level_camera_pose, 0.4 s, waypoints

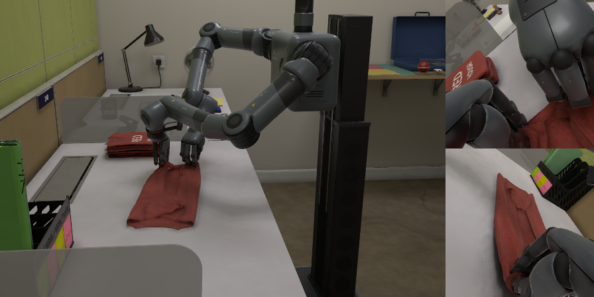R -101 572 1719, -4 100 -7, -45 -8 -89, 0, tips 16 46 120, 24 58 125, 6 58 124, -13 52 120. L -213 571 1715, 1 100 -5, -1 -5 -100, 0, tips 15 -38 123, 24 -52 125, 6 -52 124, -13 -48 121. Base. Camera 1364, 0 29 96, 100 0 0
R475643680496600493455492411000t500500500i500500500m500500500r500500500 L447643679501600495499495400000t500500500i500500500m500500500r500500500 B500500500

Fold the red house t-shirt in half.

Rt505523488i498480491m500490496 Lt506466482i498524488m500511494
